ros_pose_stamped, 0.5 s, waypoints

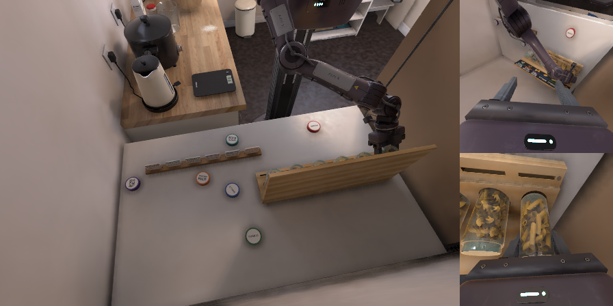R 646 158 114, 63 17 -76, -25 97 0, 57. L 333 69 543, 46 -45 -76, -9 83 -54, 80. Base. Camera 971 -427 862, -50 1 -87, 10 99 -4
right_pose: {position: {x: 0.6462, y: 0.1580, z: 0.1141}, orientation: {x: -0.121, y: 0.930, z: 0.044, w: 0.346}}
right_gripper: {position: 0.0574}
left_pose: {position: {x: 0.3329, y: 0.0685, z: 0.5426}, orientation: {x: -0.110, y: 0.933, z: -0.266, w: 0.218}}
left_gripper: {position: 0.0800}
base: {forward: 0.0000, left: 0.0000, turn_left: 0.000}

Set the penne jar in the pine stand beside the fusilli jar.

right_pose: {position: {x: 0.6464, y: 0.1587, z: 0.0933}, orientation: {x: -0.121, y: 0.930, z: 0.044, w: 0.345}}
right_gripper: {position: 0.0491}
left_pose: {position: {x: 0.3327, y: 0.0685, z: 0.5426}, orientation: {x: -0.110, y: 0.933, z: -0.265, w: 0.218}}
base: {forward: -0.0001, left: 0.0000, turn_left: 0.000}
